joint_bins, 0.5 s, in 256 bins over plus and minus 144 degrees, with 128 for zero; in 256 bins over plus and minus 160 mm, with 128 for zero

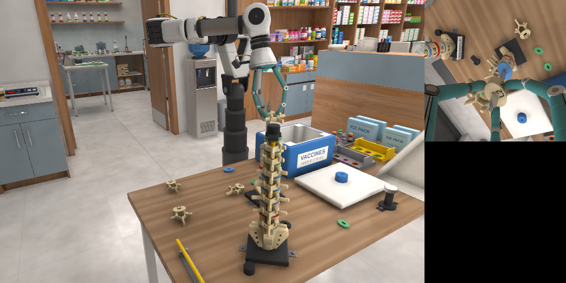R joints 92 63 -88 105 81 -84 -73, 629 -370 309, 24 -2 -97, -42 90 -12, 35, tips 0 -23 199, 21 12 199, -21 12 200. Torso joints 407. Base. Camera 1259 -1007 566, -78 52 -36, 56 83 -3

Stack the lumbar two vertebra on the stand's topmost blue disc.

123 128 127 127 124 133 129 29 128 128 128 128 127 128 128 128 128 128 128 128 128
